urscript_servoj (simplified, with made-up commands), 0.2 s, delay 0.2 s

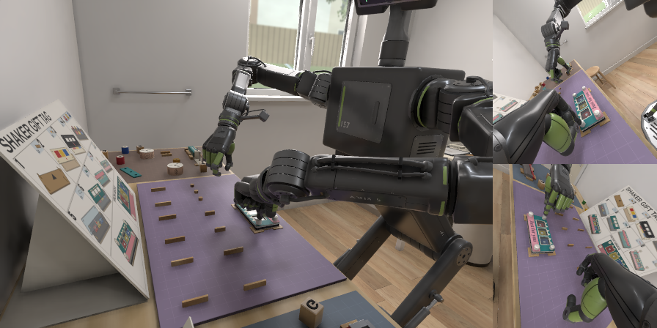R joints 112 60 -126 125 -108 36 -152, 419 -170 59, 1 0 -100, 71 70 0, 26, tips 17 18 107, 17 75 108, 6 44 74, -10 40 66, -22 39 59. L joints 76 48 -90 101 127 -47 -60, 416 66 46, -9 -30 -95, 2 95 -30, 0, tips 21 -44 80, 18 -46 124, 6 -43 75, -10 -40 67, -22 -39 60. Torso joints 341. Base. Camera 683 568 345, -40 -86 -31, -91 40 5
right: servoj([1.9634, 1.0499, -2.2043, 2.1841, -1.8915, 0.6226, -2.6526])
right: rq_move(186)
right: set_thumb([0.017, 0.018, 0.107])
right: set_index([0.017, 0.075, 0.108])
right: set_middle([0.006, 0.044, 0.074])
right: set_ring([-0.010, 0.040, 0.066])
right: set_little([-0.022, 0.039, 0.059])
left: servoj([1.3260, 0.8465, -1.5623, 1.7615, 2.2203, -0.8245, -1.0422])
left: rq_move(255)
left: set_thumb([0.021, -0.044, 0.080])
left: set_index([0.018, -0.046, 0.124])
left: set_middle([0.006, -0.043, 0.075])
left: set_ring([-0.010, -0.040, 0.067])
left: set_little([-0.022, -0.039, 0.060])
set_torso([0.341])
set_base([0.000, 0.000, 0.0000])

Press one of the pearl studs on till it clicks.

right: servoj([1.9619, 1.0459, -2.2045, 2.1782, -1.8866, 0.6206, -2.6561])
right: rq_move(187)
right: set_ring([-0.010, 0.040, 0.065])
right: set_little([-0.021, 0.039, 0.059])
left: servoj([1.2771, 0.8385, -1.5575, 1.7311, 2.2178, -0.8200, -1.0862])
left: set_thumb([0.022, -0.045, 0.081])
left: set_index([0.017, -0.047, 0.124])
left: set_middle([0.006, -0.043, 0.074])
set_base([0.000, 0.000, 0.0002])
